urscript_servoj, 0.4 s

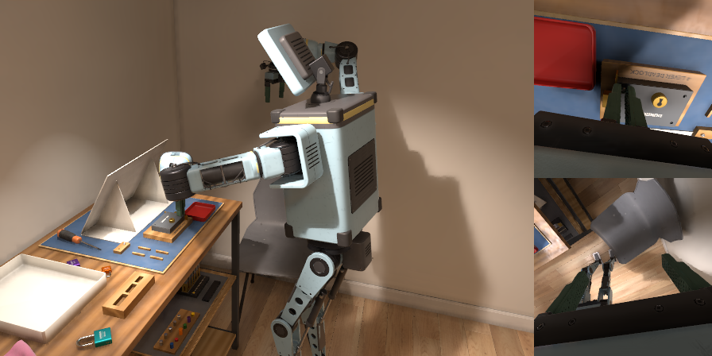R joints -15 137 32 92 131 -87 24, 436 -362 1259, 0 0 -100, 0 -100 0, 110. L joints 85 49 -90 100 -103 81 62, 461 264 919, 1 1 -100, -17 98 1, 8. Torso joints 505. Base. Camera -604 1348 1728, 48 -78 -40, -84 -54 3
servoj([-0.2560, 2.3837, 0.5606, 1.6114, 2.2869, -1.5125, 0.4267]) # right
rq_move(0) # right
servoj([1.4838, 0.8511, -1.5628, 1.7416, -1.7987, 1.4071, 1.0850]) # left
rq_move(237) # left
set_torso([0.505])
set_base([0.000, 0.000, 0.0000])

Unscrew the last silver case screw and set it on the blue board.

servoj([-0.2577, 2.3827, 0.5602, 1.6117, 2.2864, -1.5120, 0.4262]) # right
servoj([1.4437, 0.8537, -1.5092, 1.7468, -1.8170, 1.4284, 2.0307]) # left
rq_move(255) # left
